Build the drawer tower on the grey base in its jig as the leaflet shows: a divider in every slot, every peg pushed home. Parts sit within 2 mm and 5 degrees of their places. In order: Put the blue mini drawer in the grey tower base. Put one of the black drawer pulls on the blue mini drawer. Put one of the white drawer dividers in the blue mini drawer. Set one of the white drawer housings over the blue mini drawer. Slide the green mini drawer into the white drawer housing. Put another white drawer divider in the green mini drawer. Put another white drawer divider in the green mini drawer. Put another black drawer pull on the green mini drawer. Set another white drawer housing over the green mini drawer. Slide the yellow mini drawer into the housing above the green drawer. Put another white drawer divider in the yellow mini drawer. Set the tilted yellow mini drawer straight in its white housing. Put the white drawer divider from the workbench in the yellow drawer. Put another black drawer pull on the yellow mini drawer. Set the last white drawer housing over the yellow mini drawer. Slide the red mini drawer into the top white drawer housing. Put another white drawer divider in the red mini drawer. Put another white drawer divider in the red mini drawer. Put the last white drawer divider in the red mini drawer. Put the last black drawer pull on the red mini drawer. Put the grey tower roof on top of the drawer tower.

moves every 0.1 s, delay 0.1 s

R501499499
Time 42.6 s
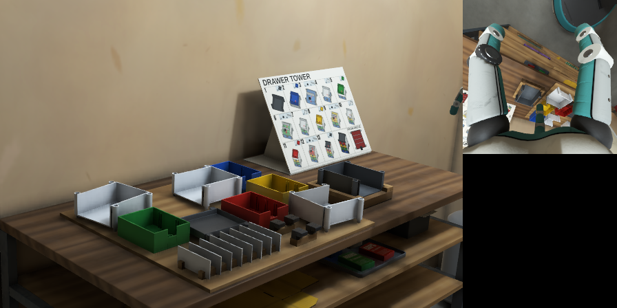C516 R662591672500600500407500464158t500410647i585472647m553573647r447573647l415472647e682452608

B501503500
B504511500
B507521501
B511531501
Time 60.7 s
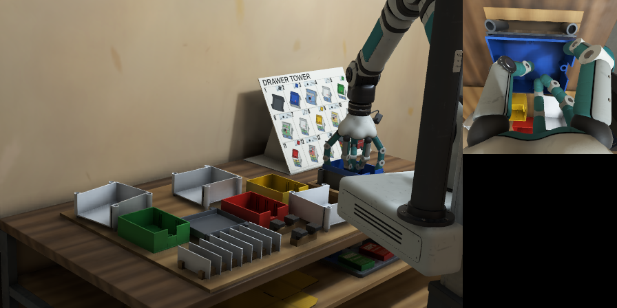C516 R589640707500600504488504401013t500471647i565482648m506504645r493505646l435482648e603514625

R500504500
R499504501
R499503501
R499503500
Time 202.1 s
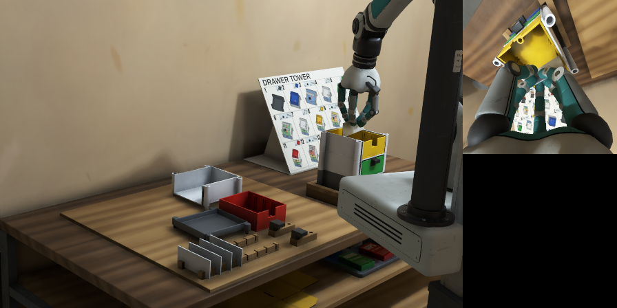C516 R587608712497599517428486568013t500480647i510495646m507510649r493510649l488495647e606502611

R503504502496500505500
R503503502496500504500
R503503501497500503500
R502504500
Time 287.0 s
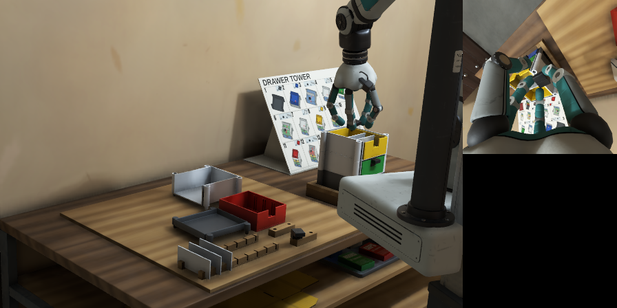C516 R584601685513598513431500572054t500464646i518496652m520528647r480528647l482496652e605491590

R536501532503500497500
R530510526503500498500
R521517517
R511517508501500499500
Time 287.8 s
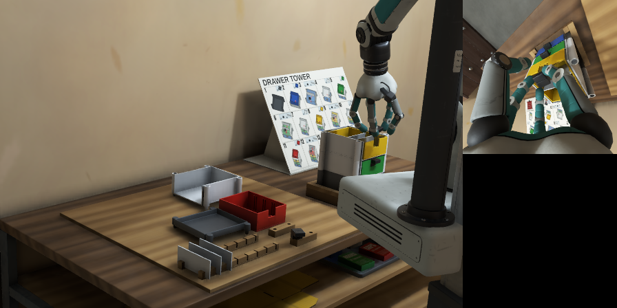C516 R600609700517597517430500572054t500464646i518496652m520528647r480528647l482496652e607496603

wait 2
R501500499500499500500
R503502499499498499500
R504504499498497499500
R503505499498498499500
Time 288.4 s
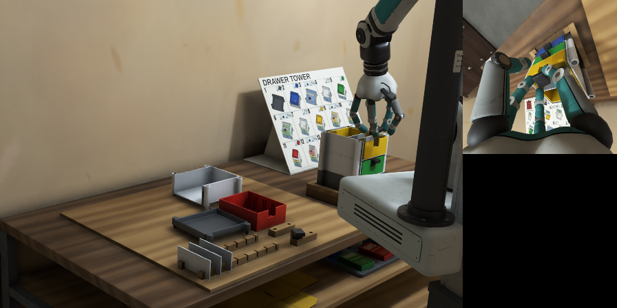C516 R601610699518597516429501571054t500464646i518496652m520528647r480528647l482496652e607497603

R501505499499499499500
R500504499
R500503498
R500501497
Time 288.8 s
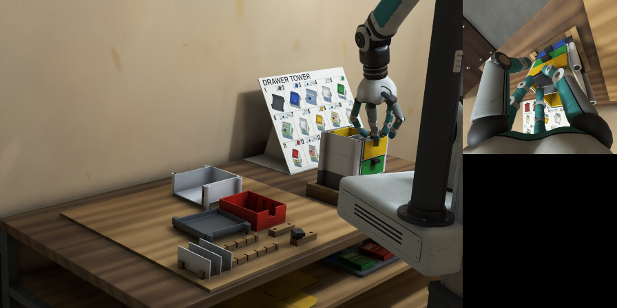C516 R601612699519597515428503569054t500464646i518496652m520528647r480528647l482496652e606498605

R501500499497500503500
R502501501492500508500
R504503503490500511500
R506503503489500511500
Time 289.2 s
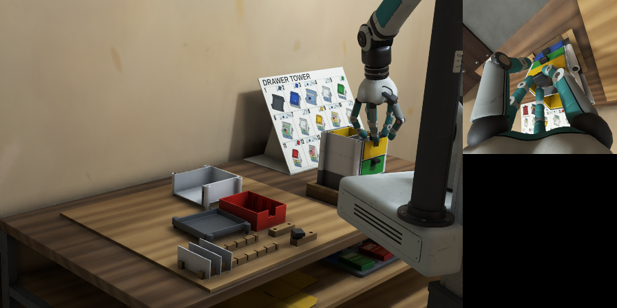C516 R601613699513599509427503569054t500464646i518496652m520528647r480528647l482496652e607499607

R504501502492500509500
hold
R501499499
R501499499500500500500
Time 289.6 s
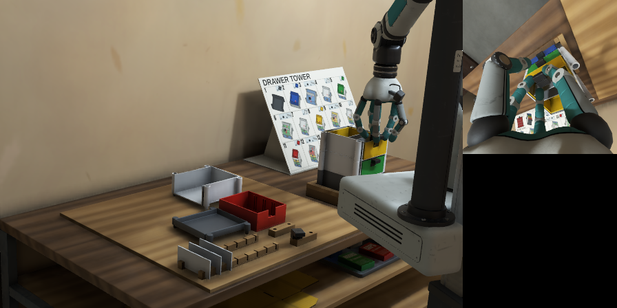C516 R602614700501600498427502569054t500464646i518496652m520528647r480528647l482496652e610502612

hold
hold
hold
R501499499500501499500
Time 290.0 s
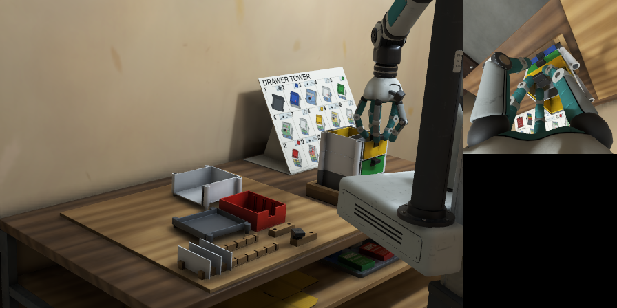C516 R602614700501600498427502569054t500464646i518496652m520528647r480528647l482496652e610502612

R501500498500502498500
R501502498500502498500
R501503499
R501504500
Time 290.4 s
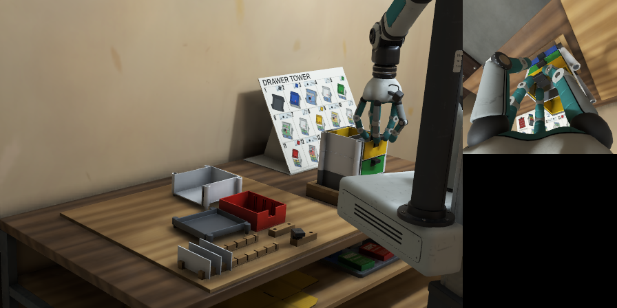C516 R602615700503600498429504570054t500464646i518496652m520528647r480528647l482496652e610502612

R500504500
R499504500
R498503501
R498502501
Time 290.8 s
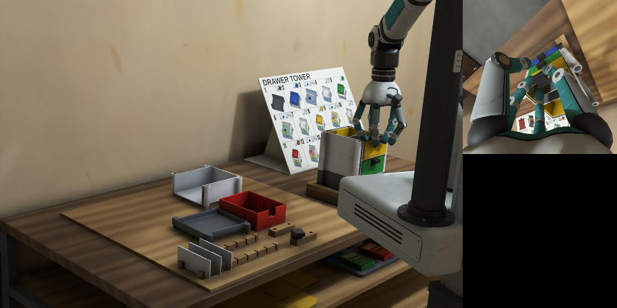C516 R602617700503600498429504570054t500464646i518496652m520528647r480528647l482496652e609503613

R499501500
hold
R501501499
hold
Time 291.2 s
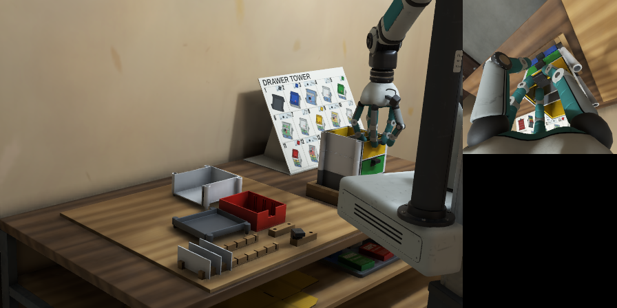C516 R601617700503600498429504570054t500464646i518496652m520528647r480528647l482496652e609503614

R501499499
hold
hold
hold
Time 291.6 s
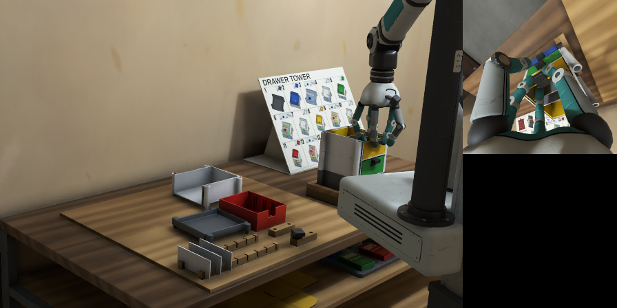C516 R601617700503600498429504570054t500464646i518496652m520528647r480528647l482496652e609503614

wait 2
Ri495500498m499499500r501499500l505500498
R500500499i507498501l493498501
Ri515495504l485495504
Ri508497501l492497501
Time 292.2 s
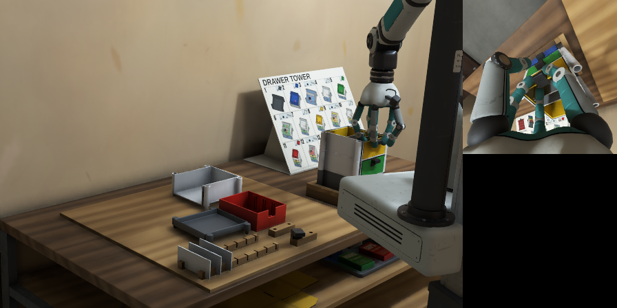C516 R601617700503600498429504570053t500464646i521495652m520527647r480527647l479495652e609503614

Ri507497500l493497500
Ri507497500l493497500
Ri507497499l493497499
Ri507497499l493497499
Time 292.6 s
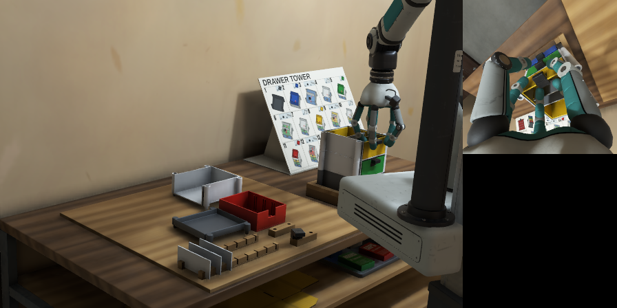C516 R601618700503600498429504570052t500464646i532491654m520527647r480527647l468490654e609503614

Ri507497499l493497499
Ri507497499l493497499
Ri507497498l493497498
Ri507498498l493498498
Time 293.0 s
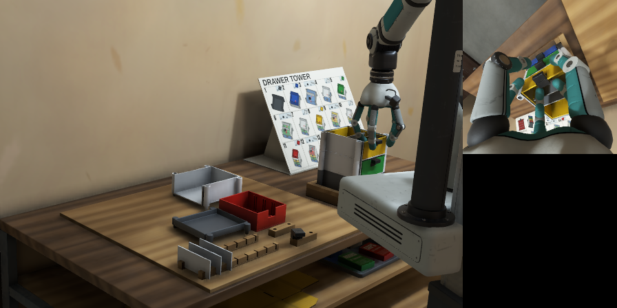C516 R601618700503600498429504570052t500464646i539487652m520527647r480527647l461487652e609503614

Ri509497499l491497499
R501497499i512496499l488496499
R501489499i512496499l488496499
R499480499500501500500i512496498l488496498
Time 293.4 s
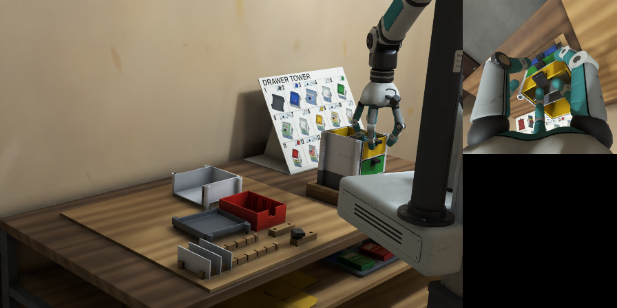C516 R601617700503600498429504570052t500463646i550484650m520527647r480527647l449484650e609503614

R492472498500507500500i512496498l488496498
R484470496500513500500i512496498l488496498
R472480493500516500500i511497498l490497498
R462492491500518501500i507498498
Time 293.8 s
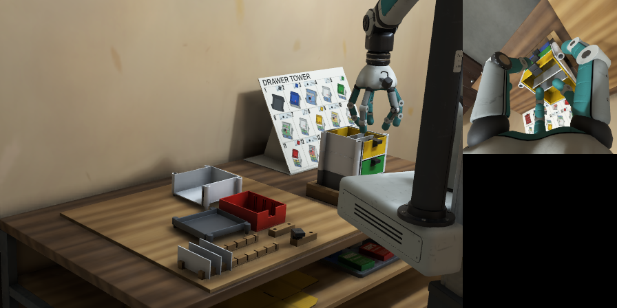C516 R596605699503600498439504579052t500463646i565479648m520527647r480527647l435479648e608500610

R458499491500518501500
R458501491500518501500
R459501490501518500500
R459501491501517500500
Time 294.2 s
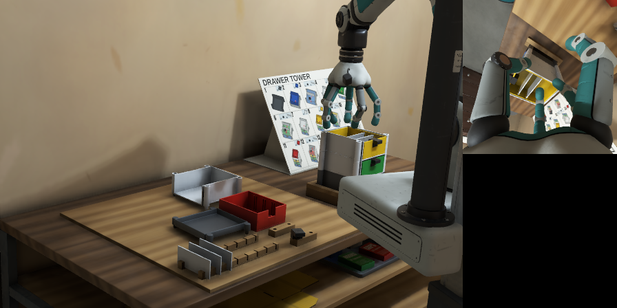C516 R577605695502600497464503593052t500463646i570478647m520527647r480527647l431478647e602500608

R458502492500517501500
R458504494500518501500
R459507496501518501500
R459509497501518501500
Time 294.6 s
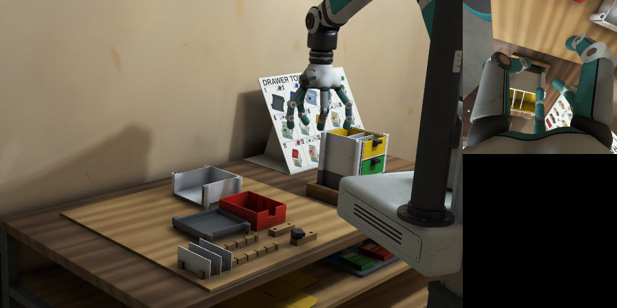C516 R558607692501600497491503600052t500463646i570478647m520527647r480527647l431478647e595502608

R460510498501518501500
R460512500501518501500
R461514502501518501500
R461515503500517501500
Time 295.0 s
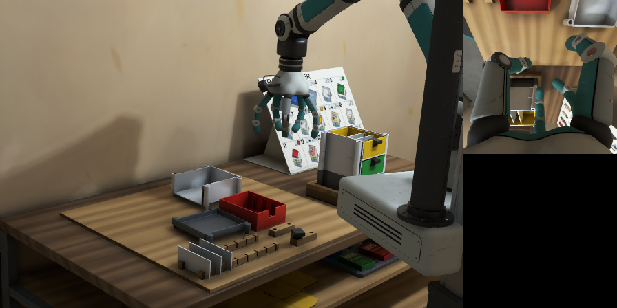C516 R539612692500600499519501598052t500463646i570478647m520527647r480527647l431478647e587507612

R462515503500517501500
R462515503501518500500
R461515503501518500500
R461516503501518501500
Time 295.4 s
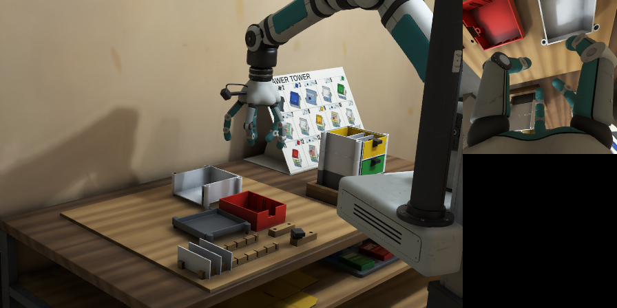C516 R521620693500600499545501589052t500463646i570478647m520527647r480527647l431478647e577516617

R462516503501518501500
R463515503501517500500
R467514502501513500500
R474514502501510501500
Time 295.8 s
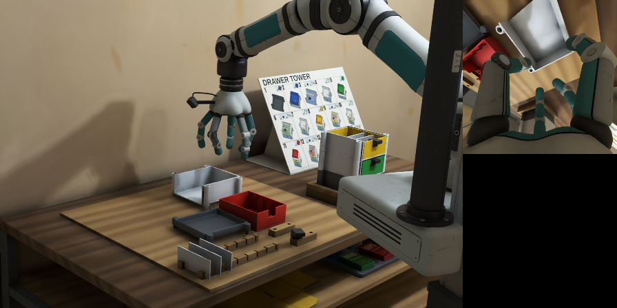C516 R503627695501600499567500574052t500463646i570478647m520527647r480527647l431478647e566530621

R484512501
R493510500
R498505499
hold
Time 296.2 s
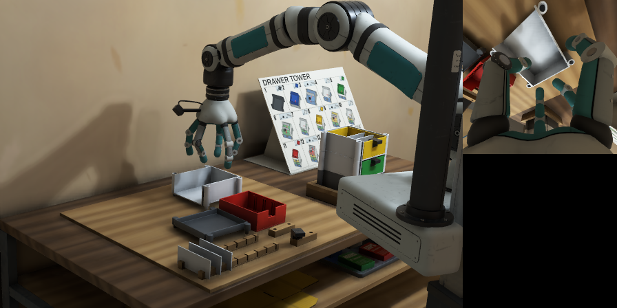C516 R497633695500600500572500570052t500463646i570478647m520527647r480527647l431478647e561538622

hold
hold
R501499500
R501500500
R501506500
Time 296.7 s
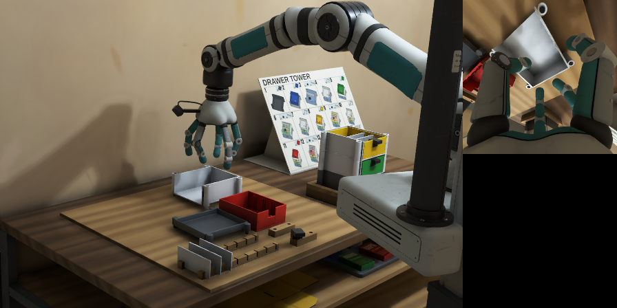C516 R496633696500600500571500570052t500463646i570478647m520527647r480527647l431478647e561539622

R501514499500501500500
R501521499
R501523499
R501518500
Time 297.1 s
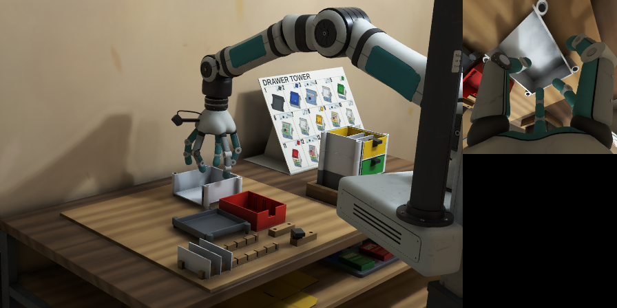C516 R496640696500600500572500569052t500463646i570478647m520527647r480527647l431478647e560542623

R501512499
R502505499
R502501499
hold
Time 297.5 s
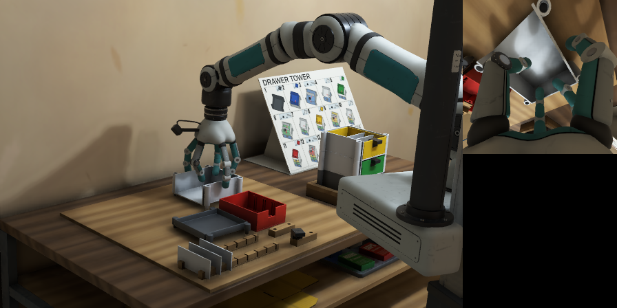C516 R496645696500600500572500569052t500463646i570478647m519526647r480527647l431478647e560545624

hold
Rr501499499
Ri489503500l510503500
Ri482505501m499500500l518506501
Ri482506500l518506500
Ri483506499r500501500l517505499
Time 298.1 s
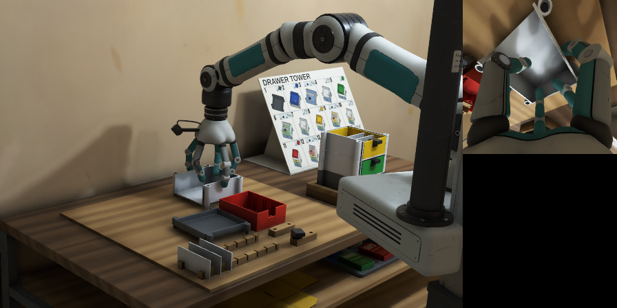C516 R496645696500600500572500569051t500463646i561481647m519527647r481526646l439481648e560545624

Ri482504499l518504499
Rl518502499
Rm501500500
Ri483501499
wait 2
R501489499
R501478499
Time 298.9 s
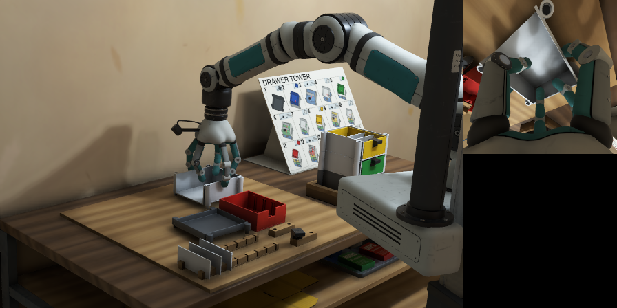C516 R496645696500600500572500569052t500463646i560483647m519526647r481527646l440483647e560545624

R501465500
R502454500500499500500
R507450499500492500500
R515452498500485500500
